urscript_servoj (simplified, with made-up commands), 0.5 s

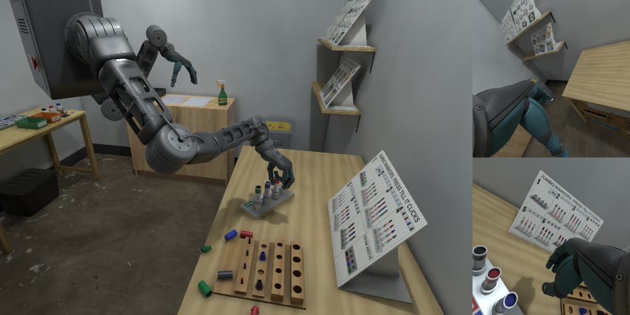R joints 4 46 -16 95 7 -84 85, 479 -504 156, -2 -3 -100, 37 -93 2, 28, tips 15 25 124, 24 68 125, 7 68 125, -10 40 66. L joints 20 -7 -27 128 -15 -115 18, 454 70 421, 0 0 -100, -100 0 0, 96, tips 15 12 123, 21 -106 124, 4 -106 125, -13 -107 122. Torso joints 568. Camera -189 -1026 669, 59 67 -44, 76 -65 2
right: servoj([0.0729, 0.7977, -0.2712, 1.6614, 0.1228, -1.4700, 1.4900])
right: rq_move(180)
right: set_thumb([0.015, 0.025, 0.124])
right: set_index([0.024, 0.068, 0.125])
right: set_middle([0.007, 0.068, 0.125])
right: set_ring([-0.010, 0.040, 0.066])
left: servoj([0.3462, -0.1269, -0.4717, 2.2411, -0.2689, -2.0108, 0.3093])
left: rq_move(0)
left: set_thumb([0.015, 0.012, 0.123])
left: set_index([0.021, -0.106, 0.124])
left: set_middle([0.004, -0.106, 0.125])
left: set_ring([-0.013, -0.107, 0.122])
set_torso([0.568])

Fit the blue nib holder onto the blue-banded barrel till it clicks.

right: servoj([-0.1611, 0.7638, -0.0360, 1.6779, 0.1208, -1.6654, 1.8478])
right: set_thumb([0.015, 0.024, 0.124])
left: servoj([0.3438, -0.1253, -0.4727, 2.2409, -0.2696, -2.0081, 0.3101])
set_torso([0.569])
